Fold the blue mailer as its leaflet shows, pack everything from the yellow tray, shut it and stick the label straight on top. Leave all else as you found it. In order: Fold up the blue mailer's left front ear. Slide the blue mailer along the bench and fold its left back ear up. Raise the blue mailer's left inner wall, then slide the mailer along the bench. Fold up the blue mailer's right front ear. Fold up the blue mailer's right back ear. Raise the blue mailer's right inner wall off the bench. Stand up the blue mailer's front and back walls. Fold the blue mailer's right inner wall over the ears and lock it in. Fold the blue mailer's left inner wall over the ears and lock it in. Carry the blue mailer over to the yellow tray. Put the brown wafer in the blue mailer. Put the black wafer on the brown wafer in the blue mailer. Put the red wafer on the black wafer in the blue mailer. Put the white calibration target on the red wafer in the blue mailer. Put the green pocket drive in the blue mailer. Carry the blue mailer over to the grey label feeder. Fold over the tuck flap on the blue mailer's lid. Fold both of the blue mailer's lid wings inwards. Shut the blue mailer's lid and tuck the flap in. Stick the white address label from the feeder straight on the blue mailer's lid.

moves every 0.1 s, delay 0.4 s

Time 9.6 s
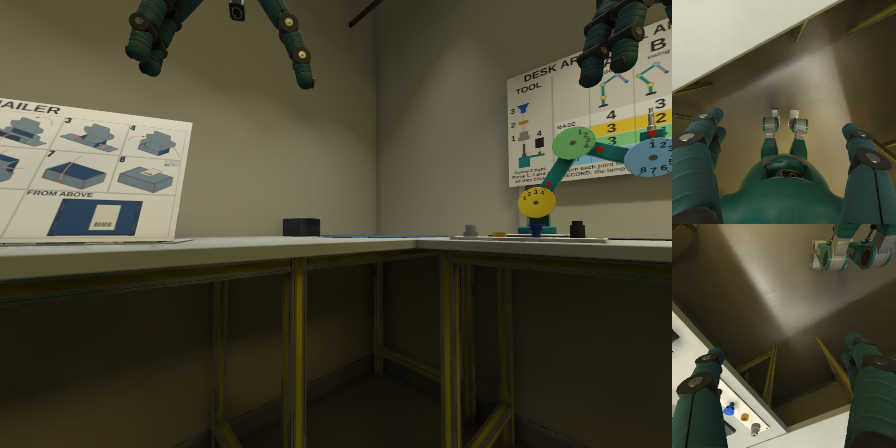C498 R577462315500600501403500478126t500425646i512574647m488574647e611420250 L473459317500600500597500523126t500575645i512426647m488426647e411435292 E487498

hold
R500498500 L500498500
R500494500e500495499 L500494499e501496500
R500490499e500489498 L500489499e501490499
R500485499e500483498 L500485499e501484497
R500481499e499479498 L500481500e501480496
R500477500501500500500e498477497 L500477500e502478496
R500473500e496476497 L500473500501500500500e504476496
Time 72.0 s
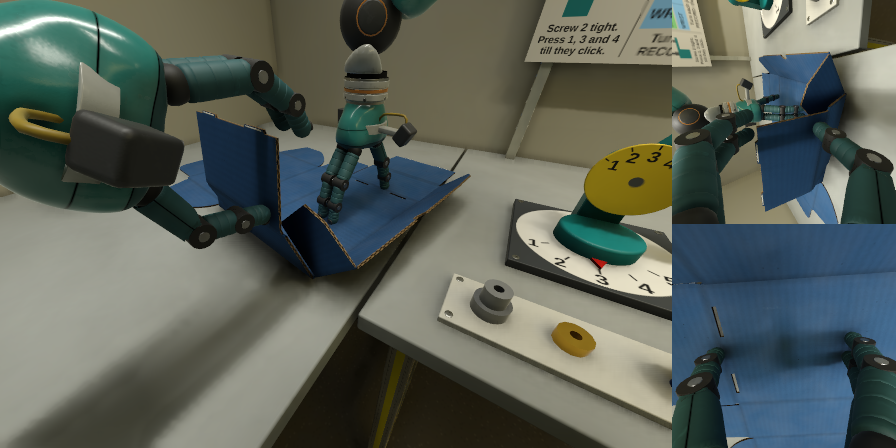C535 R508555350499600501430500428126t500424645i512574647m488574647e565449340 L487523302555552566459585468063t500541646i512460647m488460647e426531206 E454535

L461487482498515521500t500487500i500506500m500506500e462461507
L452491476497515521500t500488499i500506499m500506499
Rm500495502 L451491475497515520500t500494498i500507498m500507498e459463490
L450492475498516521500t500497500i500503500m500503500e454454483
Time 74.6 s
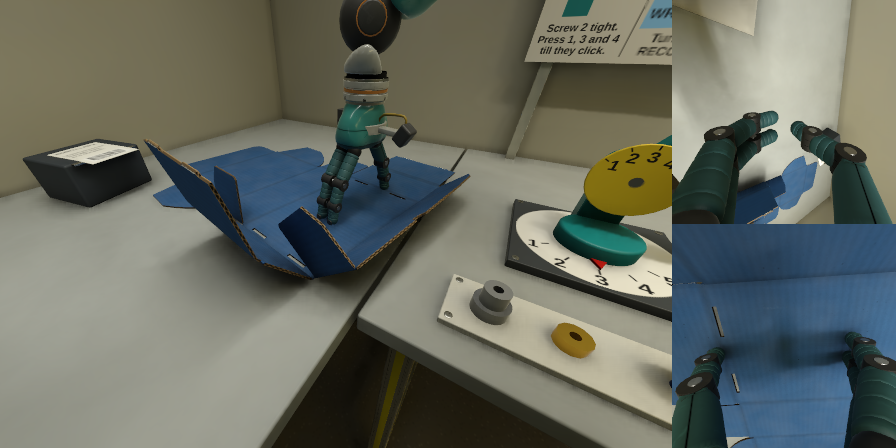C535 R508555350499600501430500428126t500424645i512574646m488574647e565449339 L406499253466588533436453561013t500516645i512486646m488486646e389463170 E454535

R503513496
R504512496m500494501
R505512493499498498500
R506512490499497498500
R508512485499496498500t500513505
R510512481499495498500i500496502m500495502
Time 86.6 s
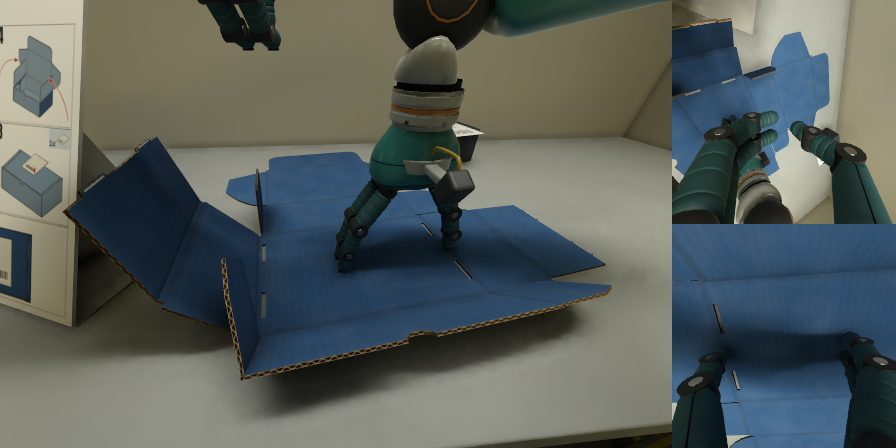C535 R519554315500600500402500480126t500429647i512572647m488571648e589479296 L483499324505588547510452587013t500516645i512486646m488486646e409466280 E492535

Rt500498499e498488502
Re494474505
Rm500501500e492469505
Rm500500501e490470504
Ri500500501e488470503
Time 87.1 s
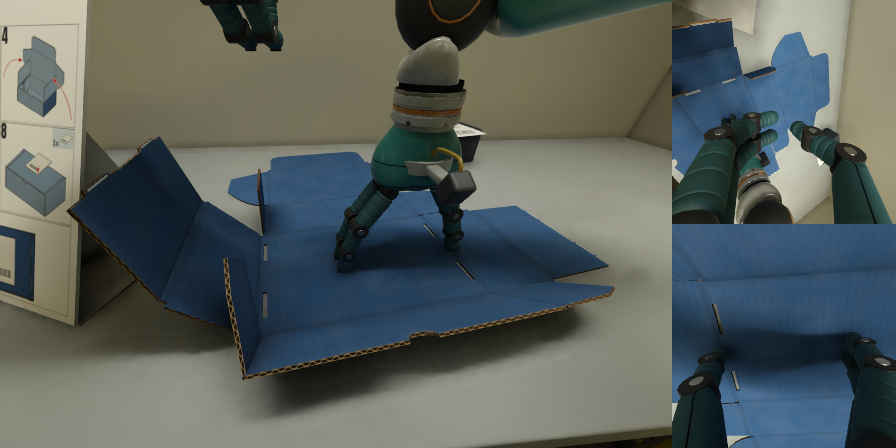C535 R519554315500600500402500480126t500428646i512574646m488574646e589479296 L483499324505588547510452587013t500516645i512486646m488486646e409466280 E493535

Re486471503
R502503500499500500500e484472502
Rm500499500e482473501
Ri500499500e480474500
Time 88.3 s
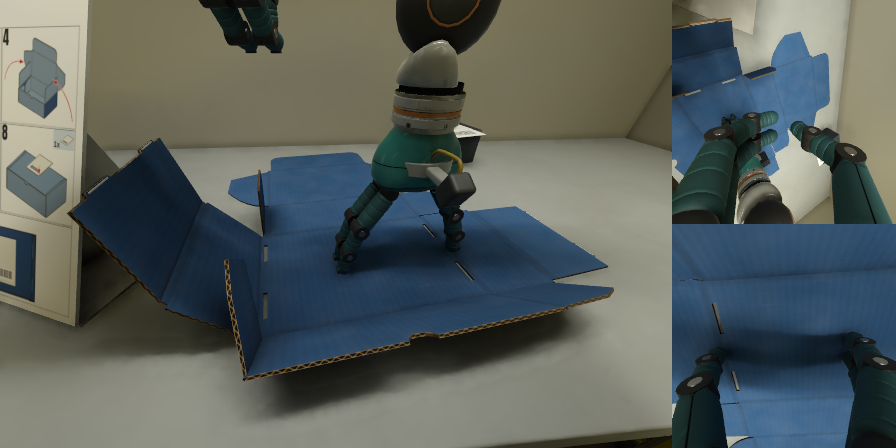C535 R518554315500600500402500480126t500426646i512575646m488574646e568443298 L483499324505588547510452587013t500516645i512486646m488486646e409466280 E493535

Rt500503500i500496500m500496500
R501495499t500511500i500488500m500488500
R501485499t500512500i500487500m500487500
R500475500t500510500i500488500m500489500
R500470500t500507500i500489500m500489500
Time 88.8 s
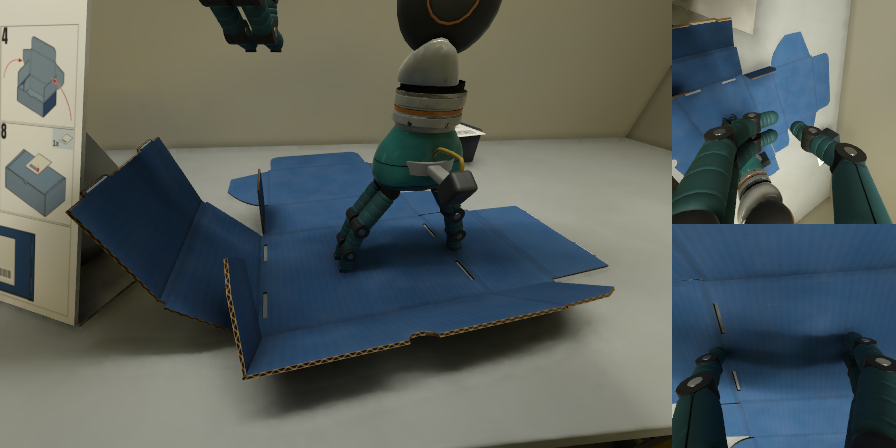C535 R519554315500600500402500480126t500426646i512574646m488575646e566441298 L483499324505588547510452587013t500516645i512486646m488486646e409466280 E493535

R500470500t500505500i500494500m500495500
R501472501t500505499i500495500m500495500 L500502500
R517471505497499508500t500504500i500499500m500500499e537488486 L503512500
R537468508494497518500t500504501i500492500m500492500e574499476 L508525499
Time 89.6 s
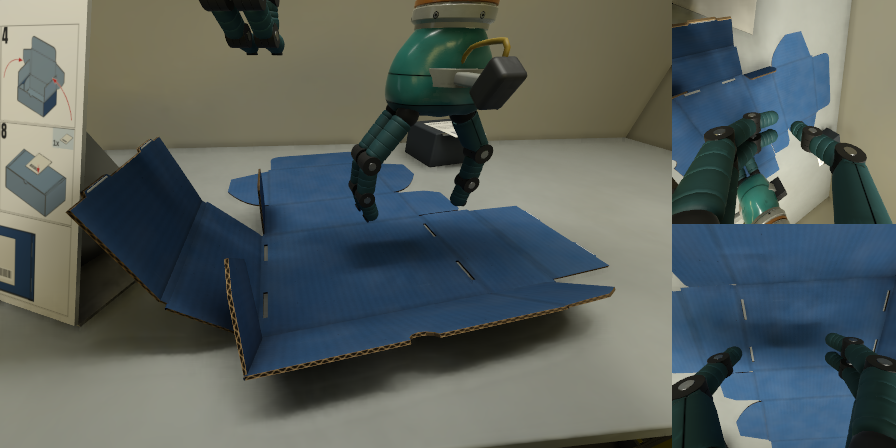C535 R522535316495600498402495479092t500444646i512553646m488554647e578430292 L484501324505588547510452587013t500516645i512486646m488486646e410467280 E493535

R546499459491496527500 L510536497
R544507458491495527500 L511536498
R536522465492495527500t500498500i500503500 L511536499
R524540473492495527500 L510537498499499500500
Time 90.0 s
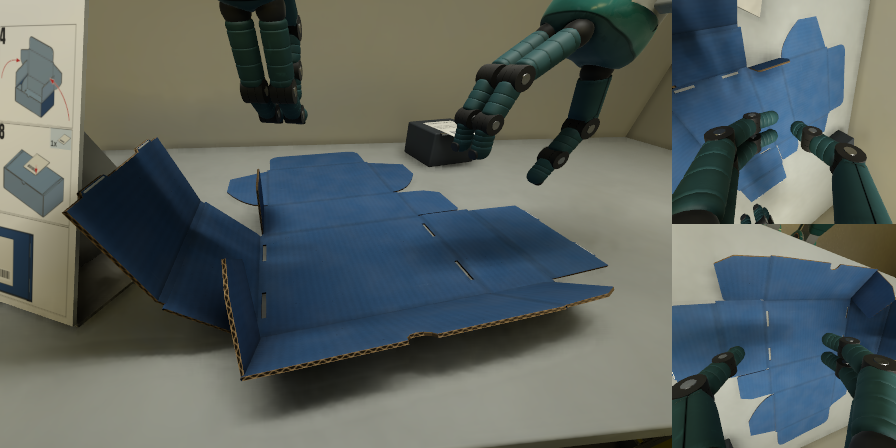C535 R543524312459590486413457476081t500449646i512548647m488548647e615438273 L488516323505588547510453587013t500516645i512486646m488486646e412476281 E493535

R510544483494497519500e495526522 L510537498
R498533492498499508500e493518520 L510535499
R495519497 L507531498
R497508499 L503525498
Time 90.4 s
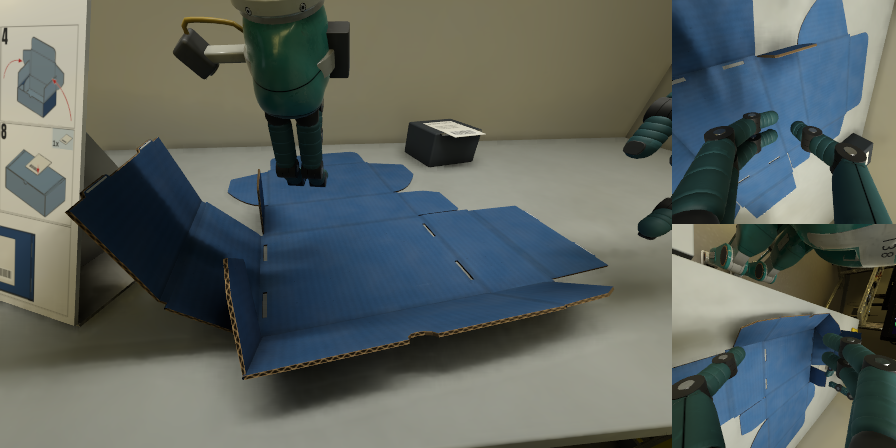C535 R561526295429565473439424479086t500448645i512551647m488551647e631448255 L493532322505588547510453587013t500516645i512486646m488486646e416485281 E493535

L500521499
L500517500
L500514500
L500510500
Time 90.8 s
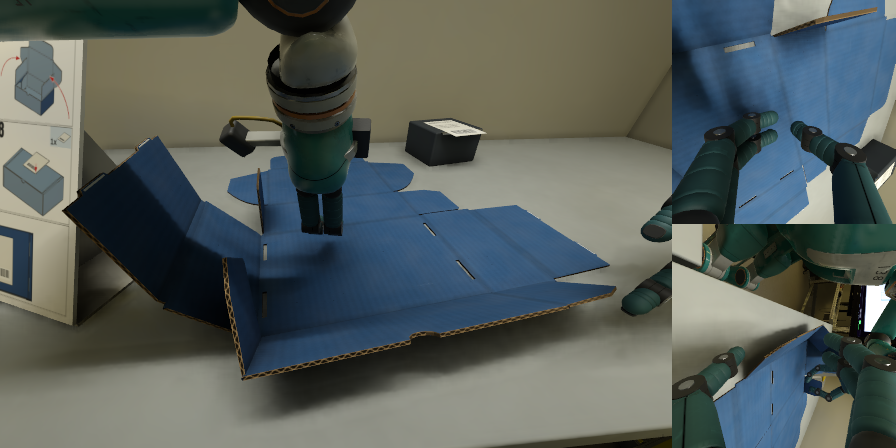C535 R563540290419549467454413482087t500447645i512551647m488551647e629456262 L497546321505588546509453588013t500516645i512486646m488486646e421493280 E493535

L500509500
L500508501i500495503m500495503
Li500493504m500493504
Li500491504m500491504
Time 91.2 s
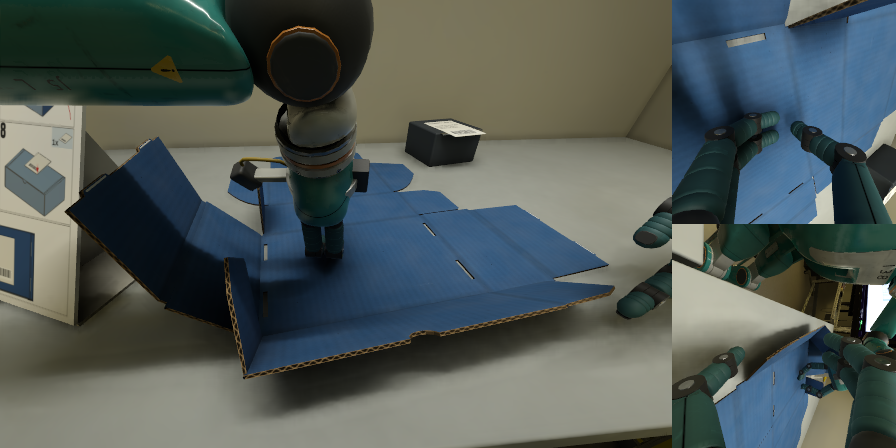C535 R563541290420550468454413481087t500447645i512551647m488551647e629457262 L497553321505588547509453588011t500516645i512488645m488488645e421497279 E493535

Li500489505m500489505
L499507502i500488505m500488505
Li500487505m500487505
R500499502 Li500486505m500486505
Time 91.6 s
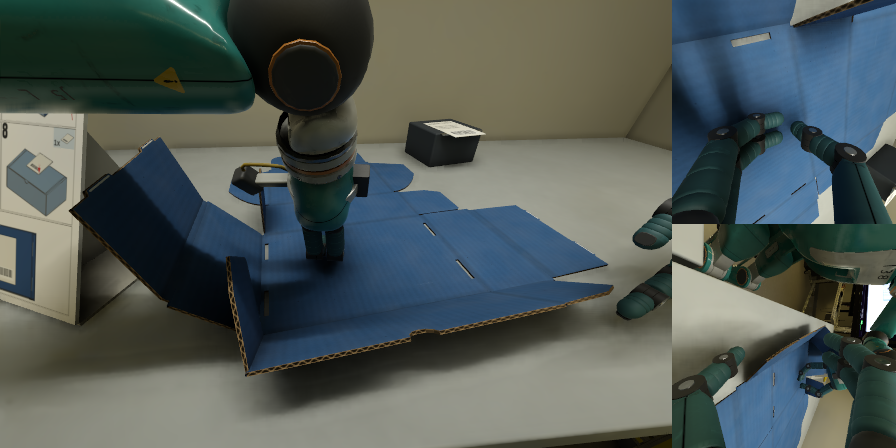C535 R563541290420550467453413482087t500447645i512551647m488551647e629457263 L498554321505588547509453588007t500516645i512491644m488491644e421498279 E493535

R500499503 Li500485505m500485505
Li500485505m500484505
Li500484505m500484505
Li500483505m500483505
R498501500
R487503498 Li500483505m500482505
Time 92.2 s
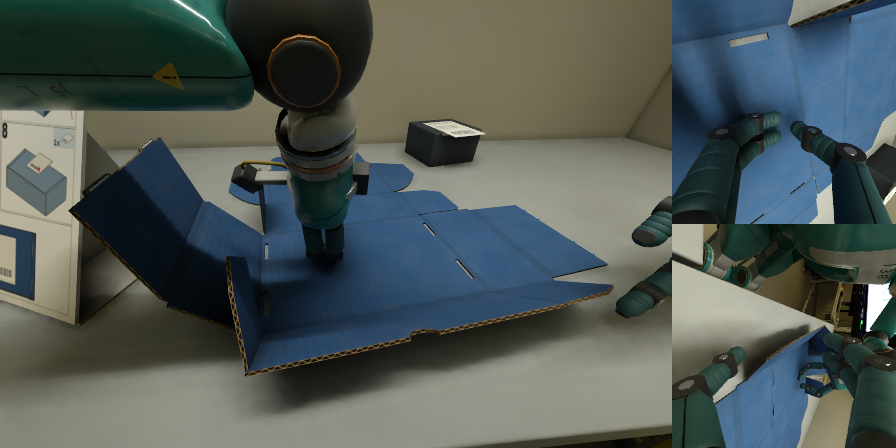C535 R563541290420550467453413481087t500447645i512551647m488551647e629457263 L498554321505588547509453588009t500516645i512490645m488490645e421498279 E493535

R476505497 Li500482506m500482506
R473504496 Lm500482506
R476498499500501500500 Li500482505m500481505
R481485511501505498500 Li500482505m500482505
R484474524501508497500 Lm500481505
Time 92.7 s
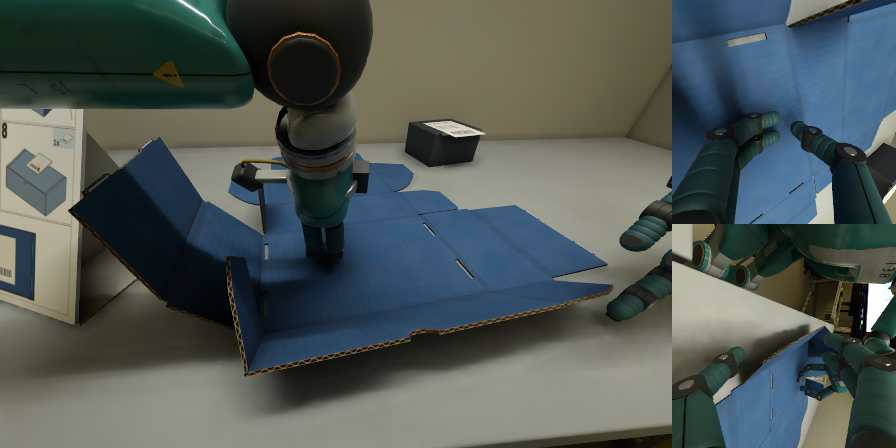C535 R559542289420550467454413482087t500447645i512551647m488551647e628457263 L498553322505588547509453588011t500516645i512488645m488488645e421497279 E493535

R484474532501506498500 Li500481505
R482479533
R473484523e486495518 Lm500481505
R465489510e485494518 Li500481505
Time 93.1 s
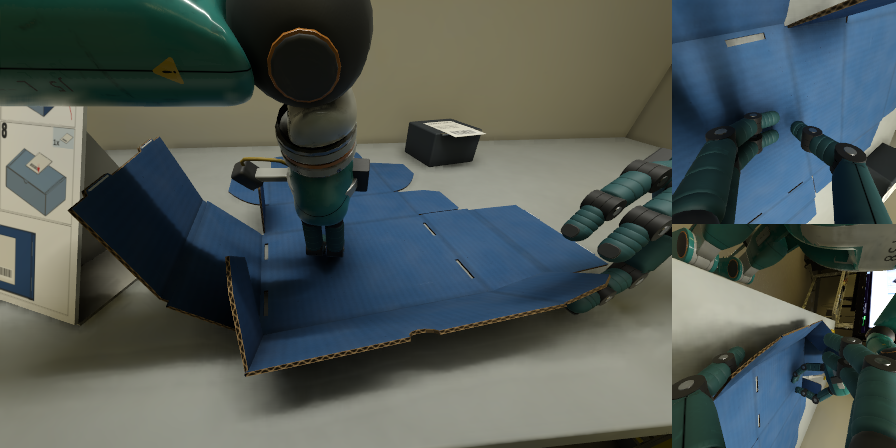C535 R549538292419552472451414483087t500447645i512551647m488551647e627457265 L498553322505588547509453588012t500516645i512487646m488487646e421497279 E493535

R462495497500500500500 Lm500480504
R465503489 Li500481504
R471509485 Li500480504
R479512483t500502501
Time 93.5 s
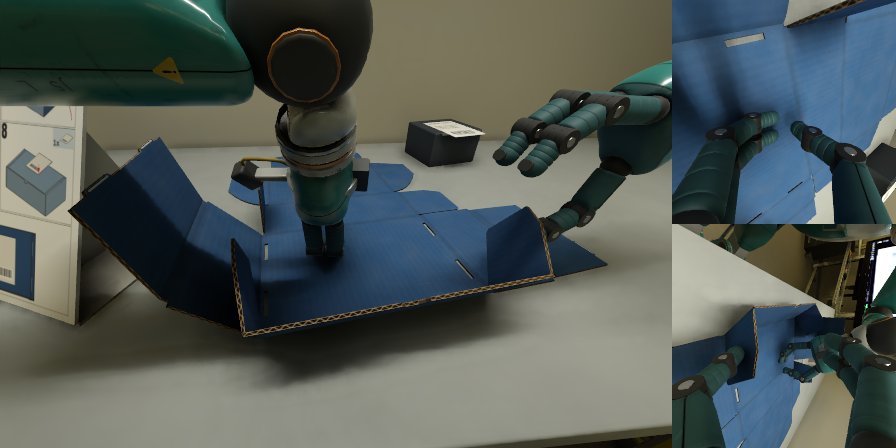C535 R539530303419553475450415485088t500446645i512551647m488551647e623453270 L497553322505588547509452588012t500516645i512486647m488486647e421497279 E493535

R487510486
R494507491 Lm500480505
R498504496t500501500
hold
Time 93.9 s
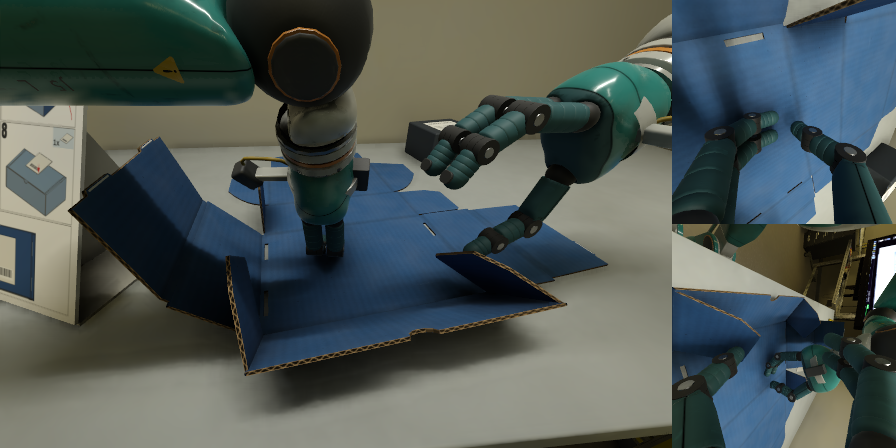C535 R525532297419553475449415485087t500447645i512551647m488551647e618453276 L498553322505588547509452588013t500516645i512486646m488486646e421497279 E493535

Li500480505
hold
R503498504t500499500
R514490514t500499499
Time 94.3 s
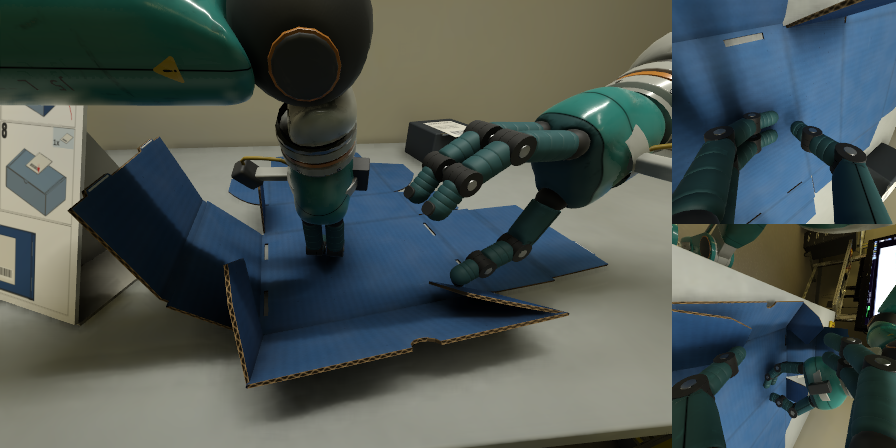C535 R522534294419553475449415485086t500449646i512551647m488551647e617455277 L498553322505588547509452587013t500516645i512486646m488486646e421497279 E493535

R527484523
R542490520t500499499
R548500518500502500500t500499500
R534506532500507499500
R517509548500512499500
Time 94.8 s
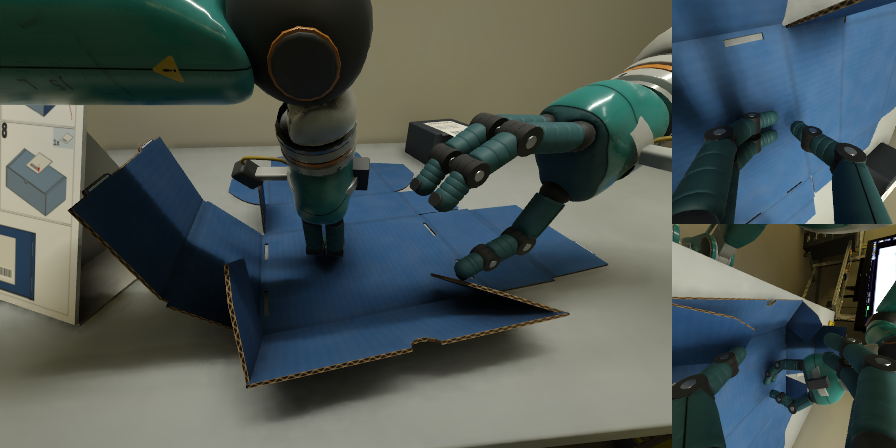C535 R525532296419553475449415484086t500448646i512551647m488551647e618454276 L498553322505588547509452587013t500516645i512485647m488485647e421497279 E493535

R508511555500515498500e489507515
R507512556500516498500
R506512555500516498500
R505514555500516498500
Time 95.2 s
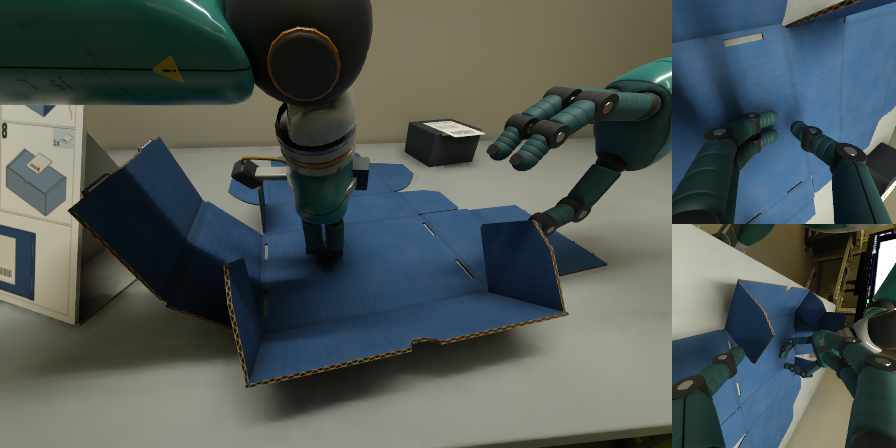C535 R542530307418553479448415487087t500447645i512551647m488551647e623454271 L497553322505588548509452587013t500516645i512485647m488485647e421497279 E493535

R504515556500516498500
R502516550500515498500
R499516529 Li500481504
R498516509501504499500
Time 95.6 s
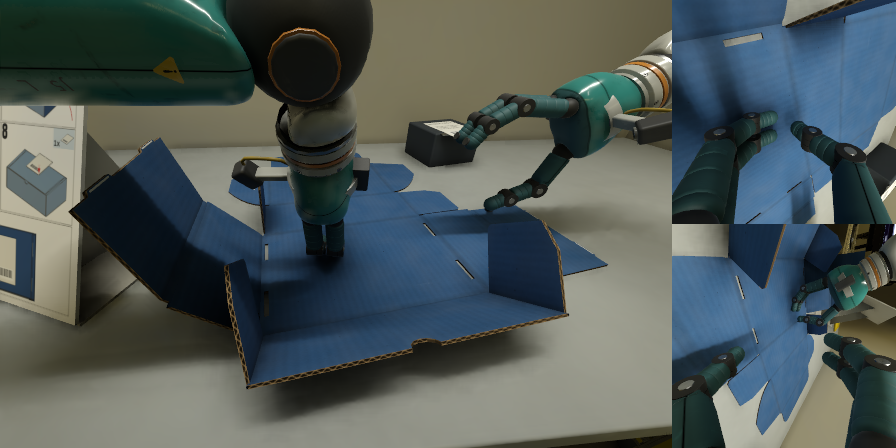C535 R545535331417555497445417499087t500447645i512551647m488551647e617458278 L498553322505588547509452587013t500516645i512485647m488485647e421497279 E493535

R498514501 Lm500481504
R499511499
R499506500500500500500
R499504500
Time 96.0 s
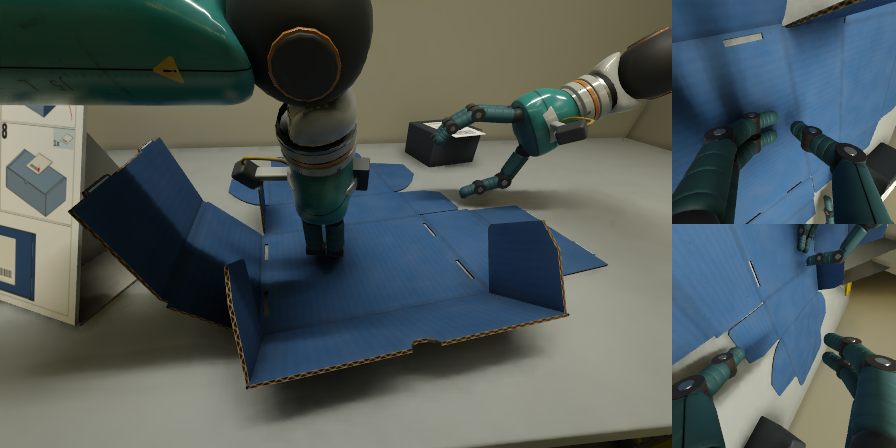C535 R546541351419557513444418510087t500447645i512551647m488551647e611465285 L498553322505588547509452587014t500516645i512485647m488485647e421497279 E493535

Rt500496500
Rt500495500
Rt500494500
Rt500493500
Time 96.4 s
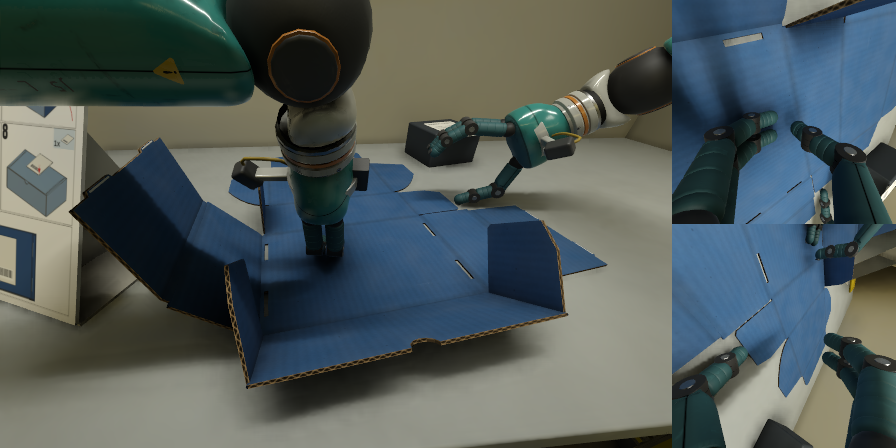C535 R546545351419557515443418510084t500451645i512551647m488551647e610468285 L498553322505588548509452587013t500516645i512485647m488485647e421497279 E493535

hold
R497502500t500492500
R496501499t500492500
R493502498t500492500
R492503498
R493503498499499501500t500493500
R493503498
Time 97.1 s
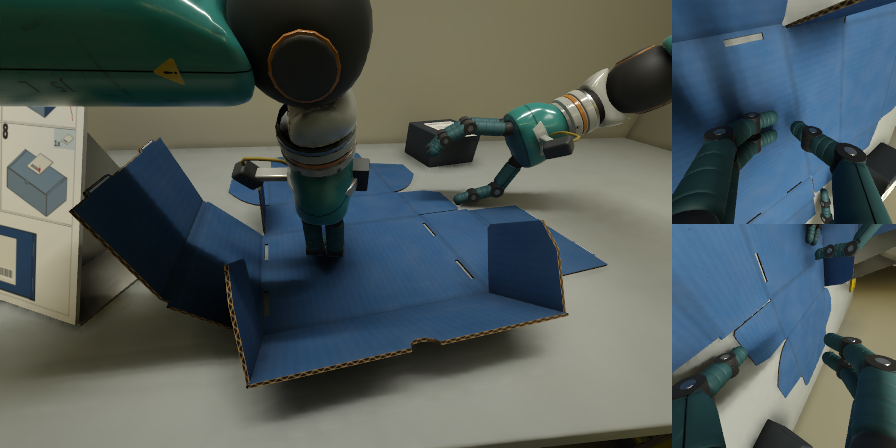C535 R545545351420558515443418510085t500449646i512551647m488551647e610467285 L498553322505588547509452587013t500516645i512485647m488485647e421497279 E493535

R494503498499499501500
R494502498
R495501498
R496500498t500498500
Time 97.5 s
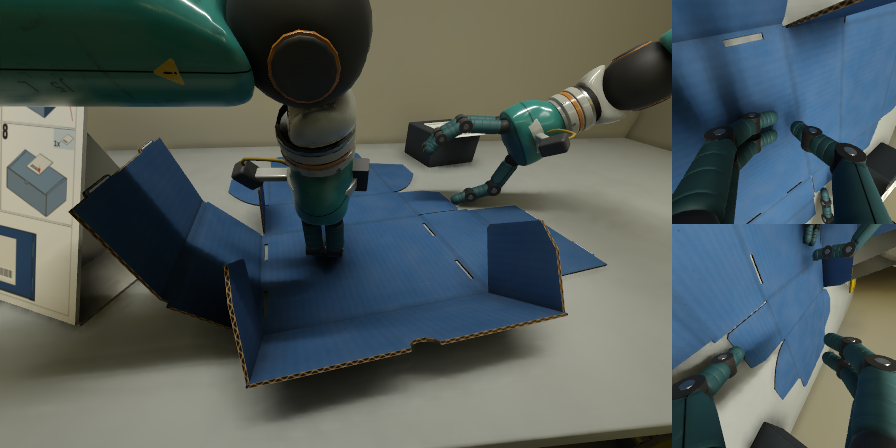C535 R544544351420558515443419510088t500446646i512551647m488551647e610467285 L497553322505588548509452587013t500516645i512485647m488485647e421497279 E493535

R496498498t500500499
R496496497t500502500
R495491498t500504500
R494486499t500506501
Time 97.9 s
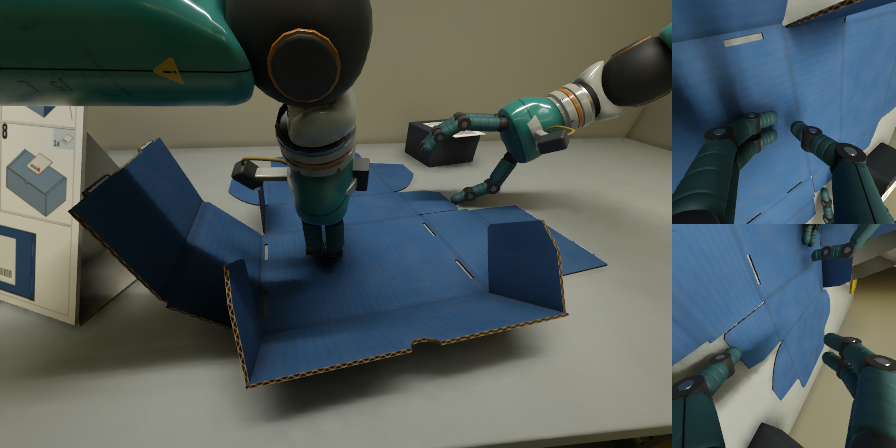C535 R543543351420559514442419510091t500443646i512551647m488551647e610466285 L498553322505588547509452587013t500516645i512485647m488485647e421497279 E493535

R491483498t500508501e499487500
R487481497t500510501
R482482496t500511501
R479484495t500512501
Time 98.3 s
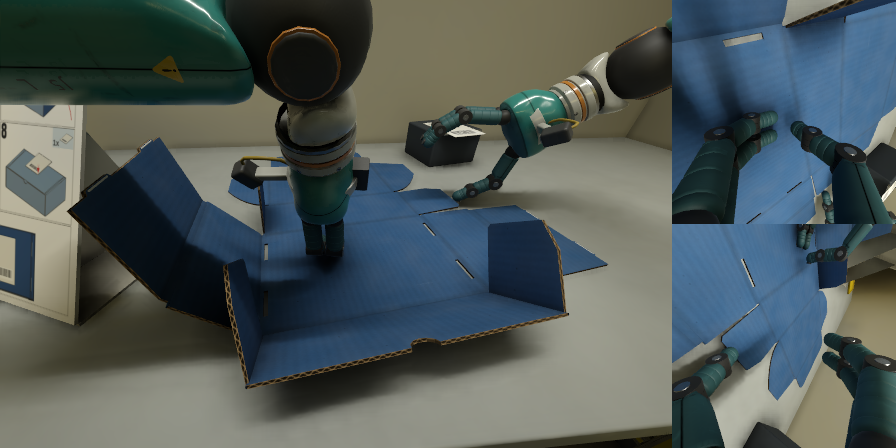C535 R542540350420558514443419510094t500440645i512551647m488551647e610464285 L497553322505588547509452587013t500516645i512485647m488485647e421497279 E493535

R483492496t500513501
Rt500511501 Li500482504
Rt500506501
Rt500500501
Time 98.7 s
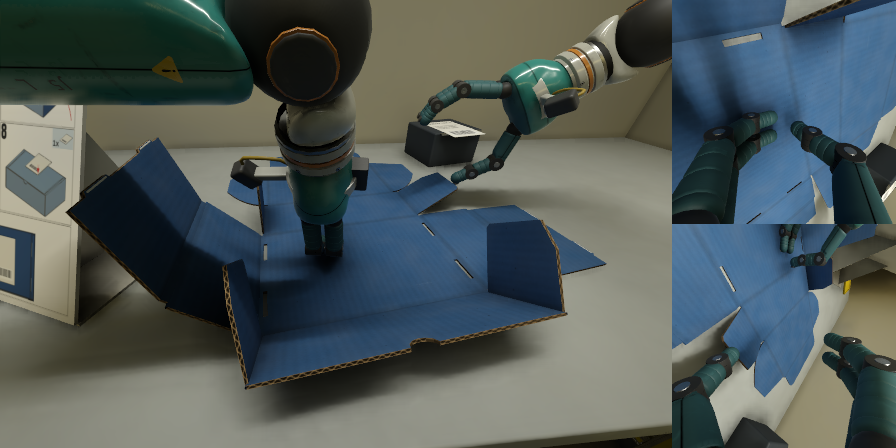C535 R539532350420559515442419510092t500442645i512551647m488551647e610458284 L497553322505588547509452587014t500516645i512485647m488485647e421497279 E493535

Rt500496501
Rt500494500 Li500482505
R505503501t500494500
R522515505 Lm500482504
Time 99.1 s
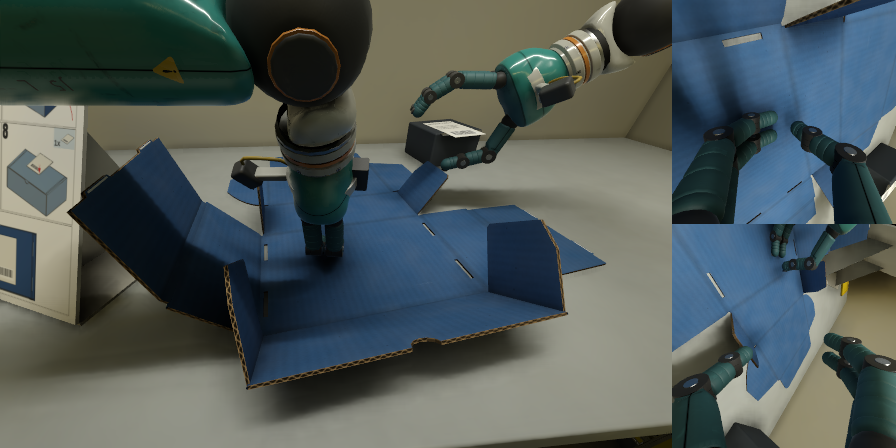C535 R536530349420558514442419510079t500456645i512551647m488551647e610455284 L497553322505588547509452587014t500516645i512485647m488485647e421497279 E493535

R532526509500499501500
R514529508500498503500
R490523505501497503500
R480507501500496502500 Li500483504
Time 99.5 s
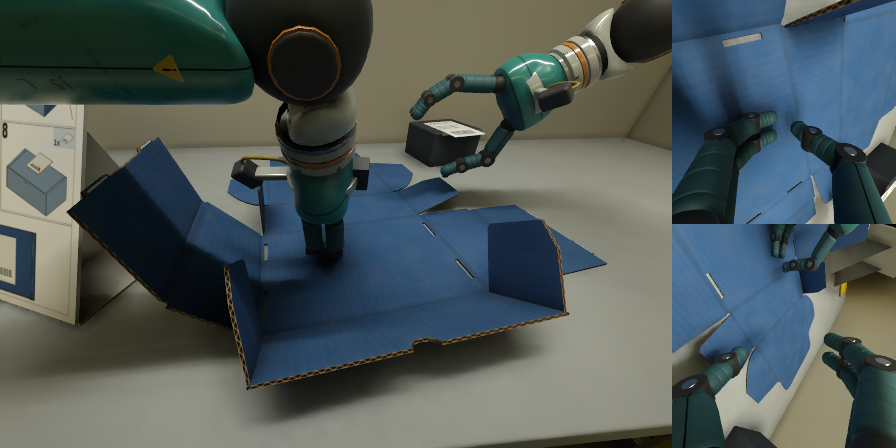C535 R537532349419557514443418510085t500449646i512551647m488551647e610457284 L498553322505588547509452587014t500516645i512485647m488485647e421497279 E493535

R479490498500495501500
R477482495500495500500
R473482494500494500500
R469487493500494500500
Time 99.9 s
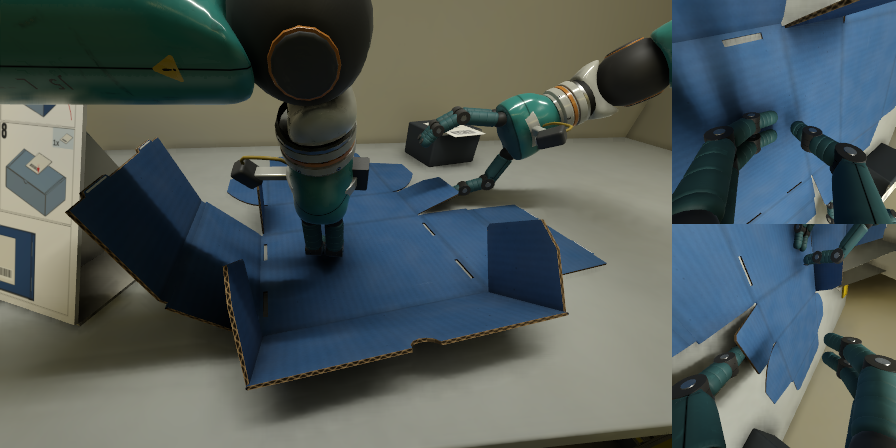C535 R540542351417555511446416507086t500448646i512551647m488551647e608467286 L497553322505588547509452587014t500516645i512485647m488485647e421497279 E493535

R467495493499494500500
R468505493500494500500 Li500483505m500483505
R471512494500494500500t500501499e481506511
R477516495
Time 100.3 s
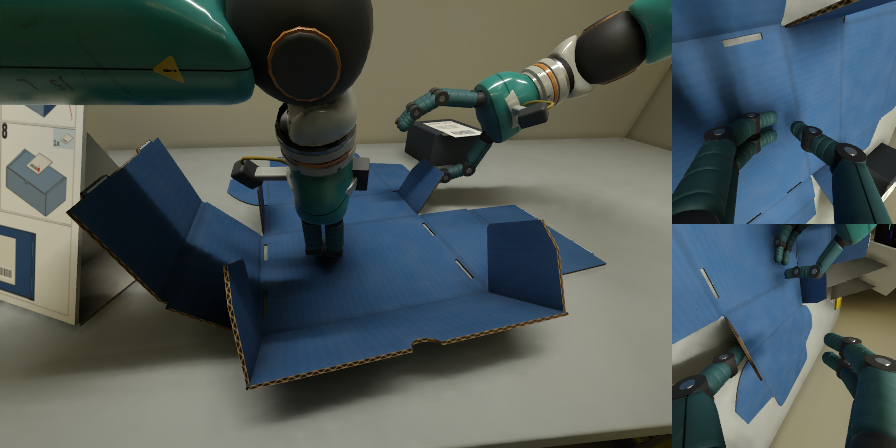C535 R530534349416554504446416503087t500447646i512551647m488551647e605463289 L497553322505588547509452587014t500516645i512485647m488485647e421497279 E493535

R483517497
R490515498 Li500483504
R496509500 Lm500482504
R499505501
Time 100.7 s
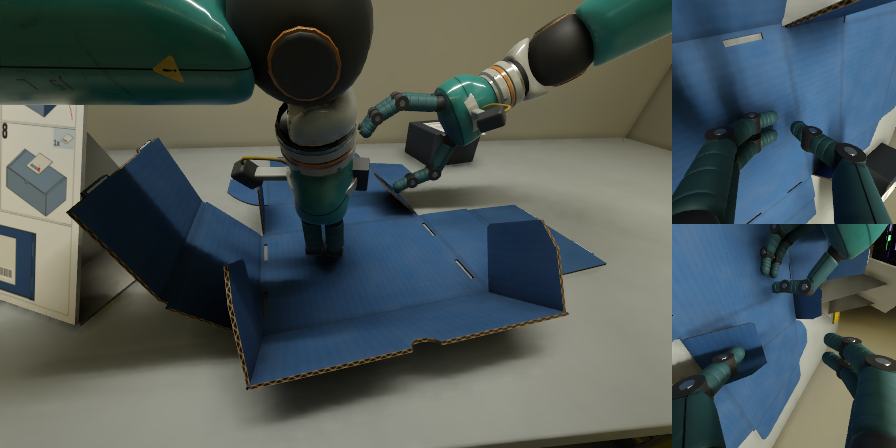C535 R516537345416555497445416498087t500447645i512551647m488551647e598464293 L497553322505588547509452587013t500516645i512485647m488485647e421497279 E493535

Rt500500501
hold
Rt500499501
hold
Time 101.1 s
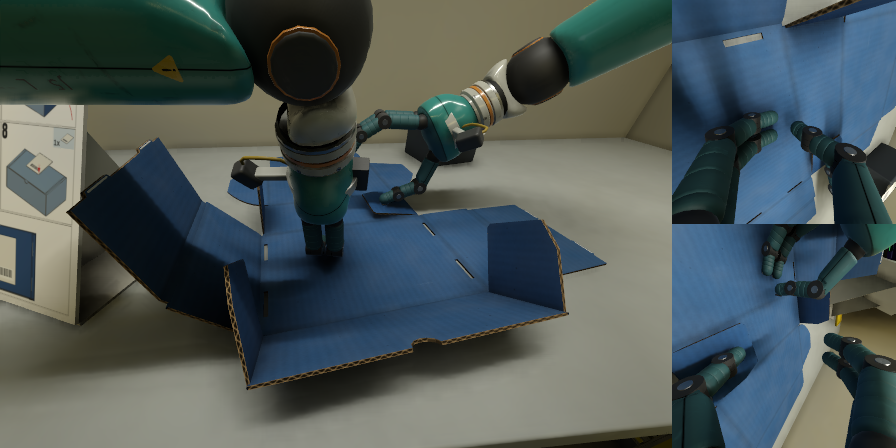C535 R513541344416555497445416498086t500448645i512551647m488551647e595467295 L497553322505588547509452587013t500516645i512485647m488486647e421497279 E493535

Rt500499500
R500502501
R500503500
hold
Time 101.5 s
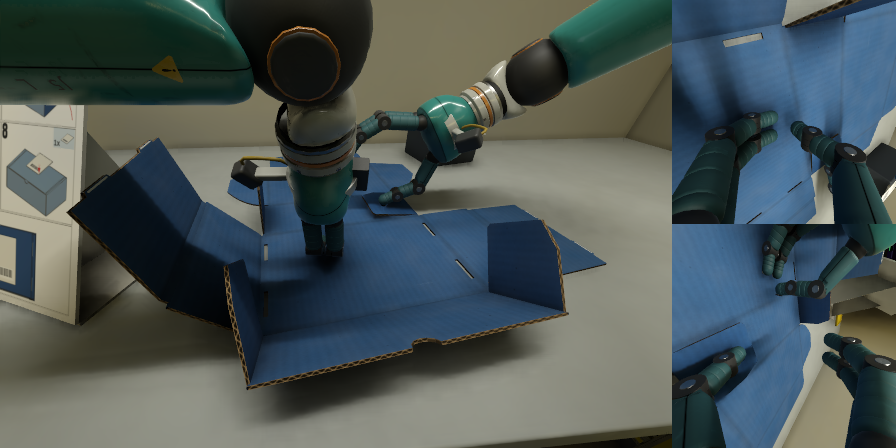C535 R513542344416555497445416498086t500448646i512551647m488551647e595468295 L497553322505588547509452587013t500516645i512485647m488486647e421497279 E493535

Rt500498500
hold
Rt500497500 Lm500482503
R508493503t500497499
R521479506499502501500t500496499 Li500483504
R536476510500505501500
R549488512500508500500t500499500 Lm500482504
R554499504t500501501 Li500483504
R554506489500500499500
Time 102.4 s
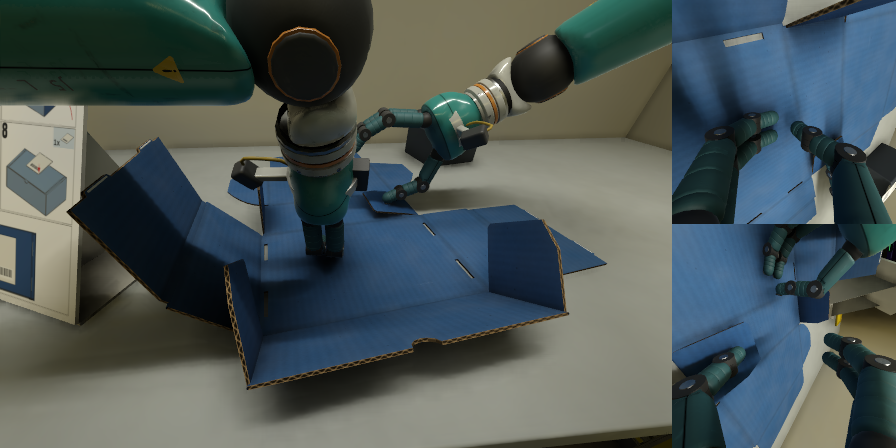C535 R515539345416555497445416498087t500447645i512551647m488551647e596467294 L498553322505588547509453588013t500516645i512486646m488486646e421497279 E493535

R552509479500497499500t500502500
R552509476499496499500e522497481
R552509476499495499500e518498482
R552509476500495499500e517500483
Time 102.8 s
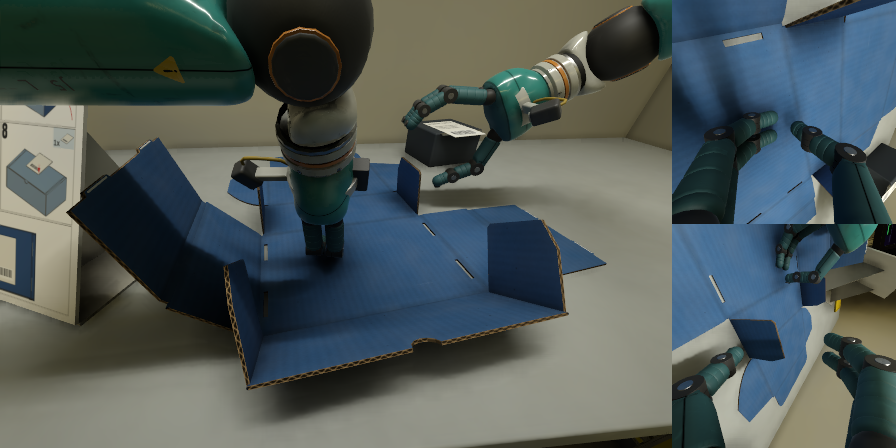C535 R536535347416555504445416503088t500446645i512551647m488551647e607462287 L497553322505588547509452588013t500516645i512485646m488485646e421497279 E493535

R552509476500495499500 Lm500483505
R552510476499495499500
R537510483500496499500
R515514493
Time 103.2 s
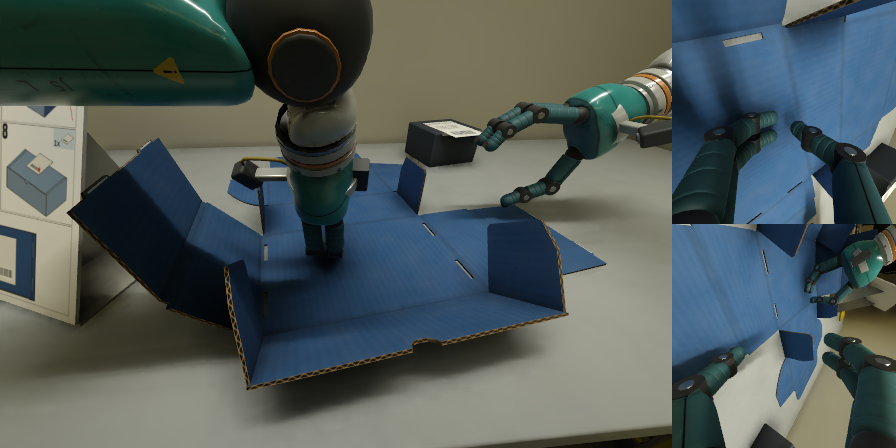C535 R559538336417556499444417499086t500448645i512551647m488551647e617462279 L497553322505588547509452587014t500516645i512485646m488485646e421497279 E493535

R500514499
R497511501499500500500
R498507501
Rt500496500
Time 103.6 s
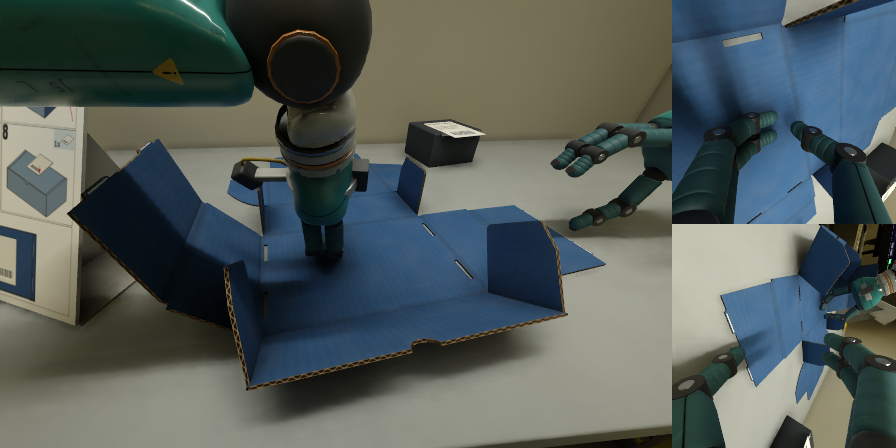C535 R578543327418557494443418496087t500448645i512551647m488551647e623463272 L497553322505588547509452587014t500516645i512485646m488485646e421497279 E493535

hold
Rt500493501
Rt500492501
Rt500491500
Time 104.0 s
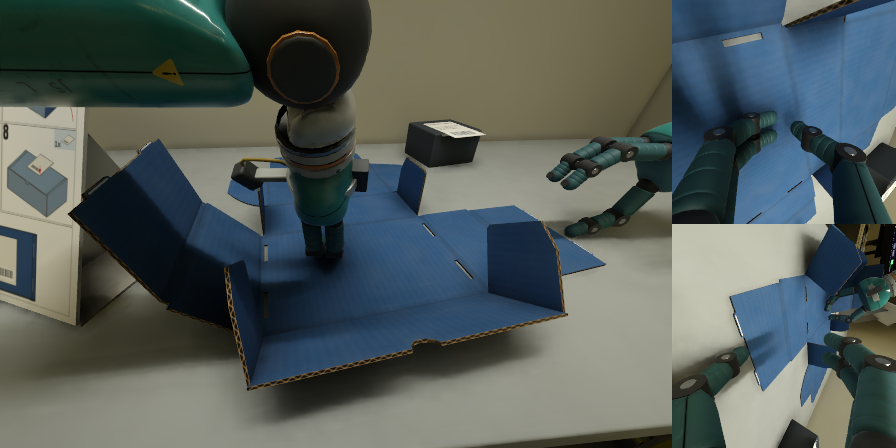C535 R577546327418557494443418496082t500452645i512551647m488551647e622465273 L497553322505588547509452587014t500516645i512485646m488485646e421497279 E493535

Rt500490500
R496503500t500489499 Li500483505
R493503500t500488499 Lm500483505
R490503500
R489504499t500489499
R491504499t500489499
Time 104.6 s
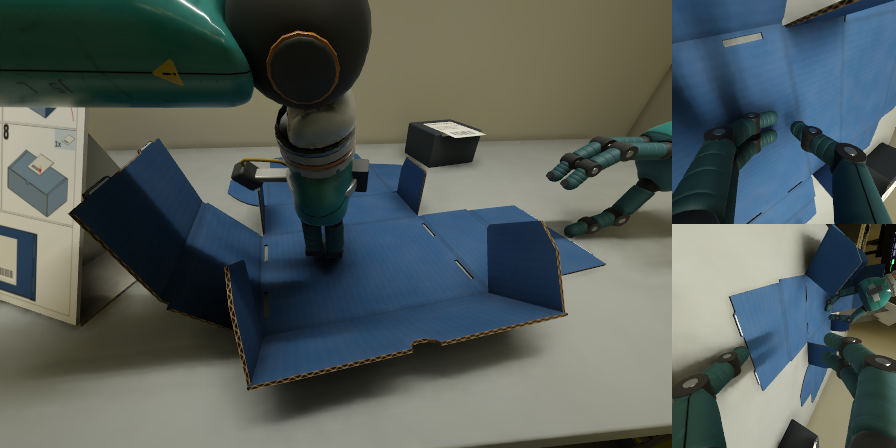C535 R577546327419558494442418496082t500452646i512551647m488551647e622465273 L497553322505588547509452587013t500516645i512485646m488485646e421497279 E493535

R493504499t500489499
R494504499499499501500
R494503499
R495502499
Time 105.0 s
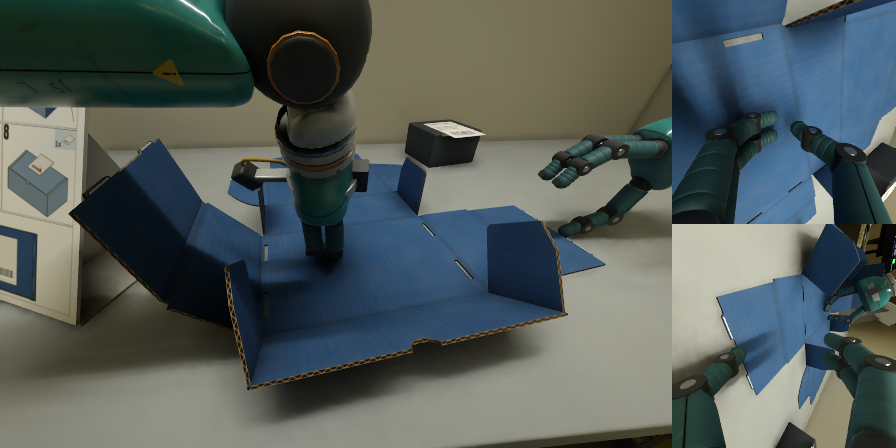C535 R574545327419558494442419496086t500448646i512551647m488551647e622464273 L497553322505588547509452587013t500516645i512486647m488486647e421497279 E493535

R495500499
R496499500 Li500482504
R497497500t500497500
R496493499t500499500
